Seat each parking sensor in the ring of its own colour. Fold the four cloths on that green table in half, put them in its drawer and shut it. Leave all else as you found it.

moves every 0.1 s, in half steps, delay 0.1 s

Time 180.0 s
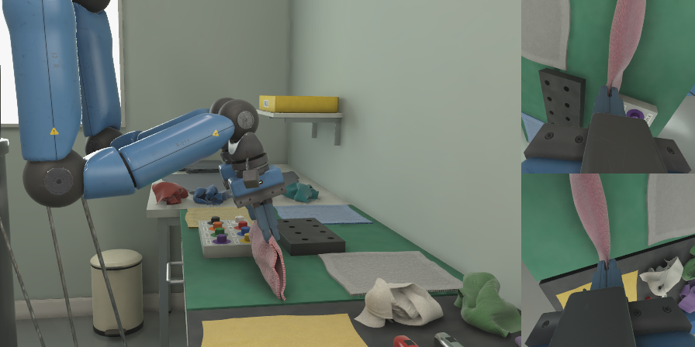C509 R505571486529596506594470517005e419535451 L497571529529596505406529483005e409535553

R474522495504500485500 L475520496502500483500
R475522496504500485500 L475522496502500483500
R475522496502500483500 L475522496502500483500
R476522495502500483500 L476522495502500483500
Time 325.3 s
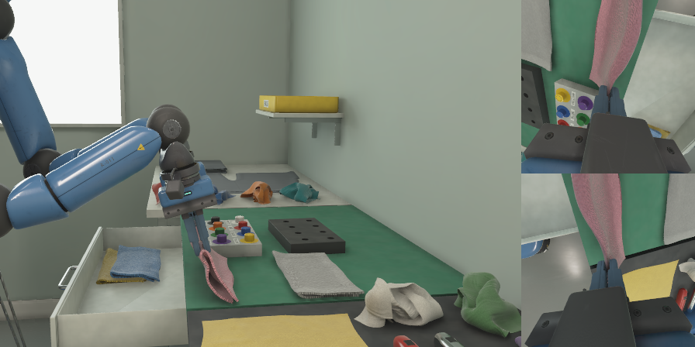C509 R473574479526597505595474517006e390549451 L466573523526596505405527482006e379546540

R479466498501500492500 L480468497501500492500
R470470497501500492500 L469472498502500493500
R460474500503500490500 L458474501501500492490
R452476503503500490500 L454474502501500492500
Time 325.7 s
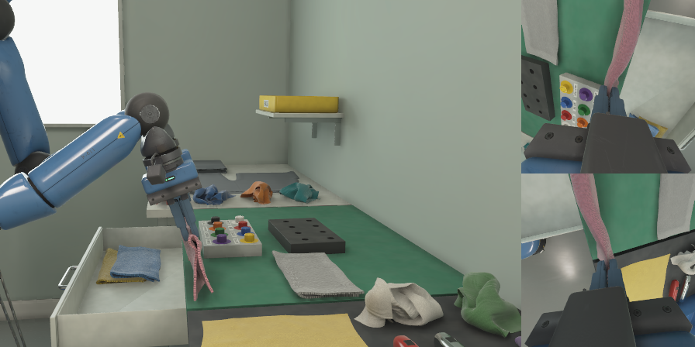C509 R468567478532595506593467517006e385551450 L460567523532594506407533483006e374548540

R454476505501500492500 L454476505502500493500
R465488516 L465488516502500496500
R478502531 L477502530
R483508538 L484508539
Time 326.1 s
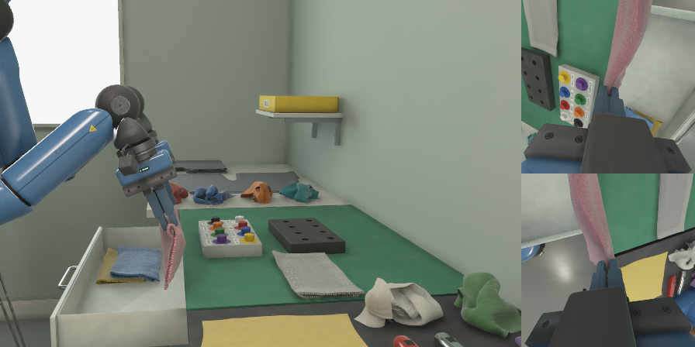C509 R459563481537593507591463517006e377552447 L451563525536593507409537483005e366550542

R484508539 L484508539
R483506538 L482506536
R482506536 L482506536
R485510536 L485510536
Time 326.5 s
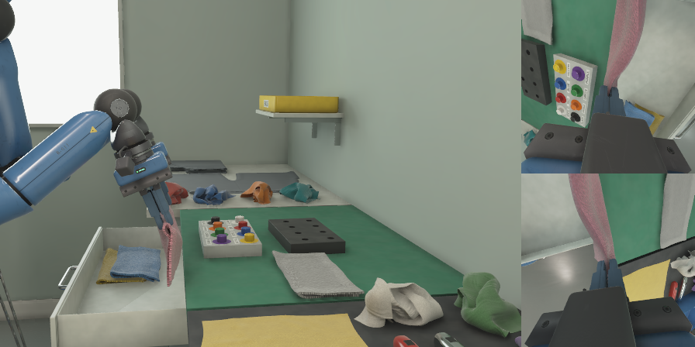C509 R455565489537593507591463517006e376552448 L447565534536593507409537483005e360552545

R490514537500500503500 L490514537
R493516538 L493518538500500503500
R490518537500500503500 L493518538
R490518537500500503500 L490516537500500503500
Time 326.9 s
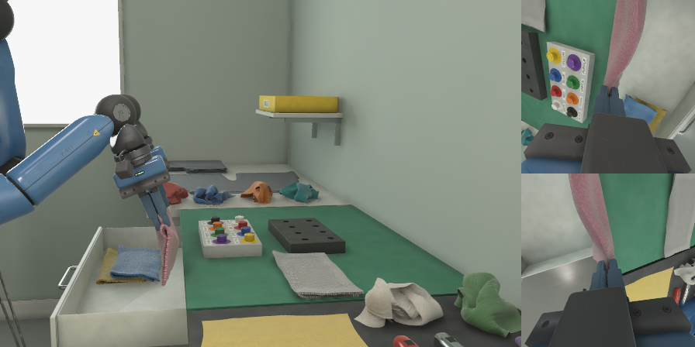C509 R453568497535593506592464517006e377552450 L445568542535593507408535483005e356552547

R492514533 L491514534
R496508521501500502500 L494508522
hold
hold
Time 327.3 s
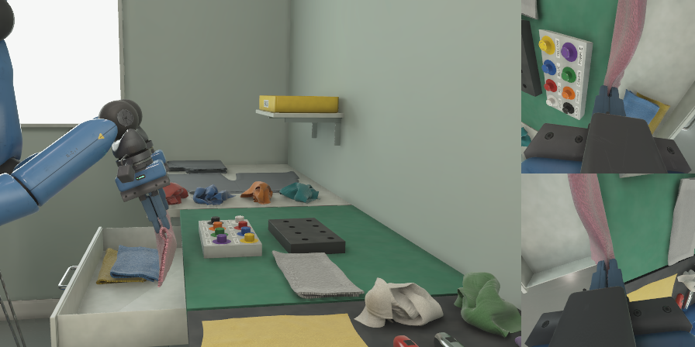C509 R451571503534594506592466517006e378552452 L443571548534594506408535483005e353553548

R499500498
L502500499
L500500500
hold
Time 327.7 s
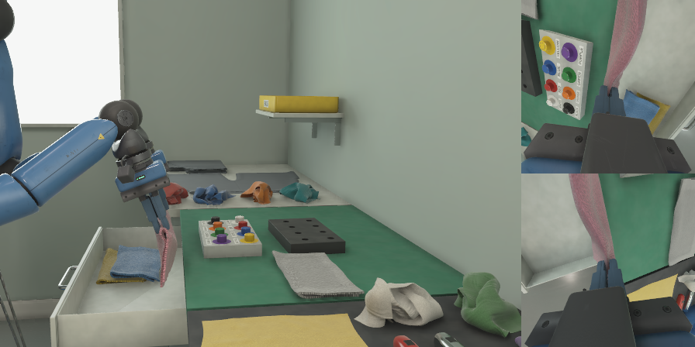C509 R451571503534594506592466517006e378552452 L444571547534594506408535483005e353553548

R498498501
hold
hold
hold
hold
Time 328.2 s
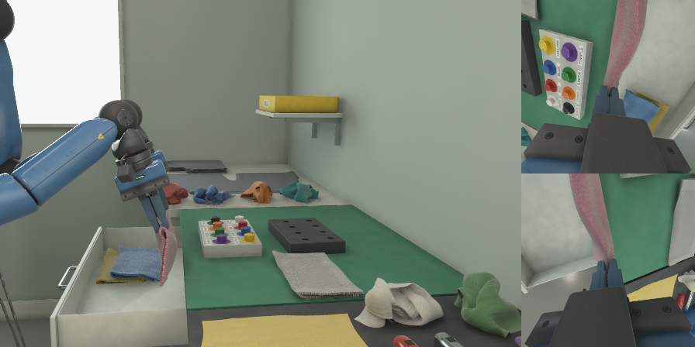C509 R451571503534594506592466517006e378552452 L443571548534594506408535483005e353553548

hold
hold
hold
hold
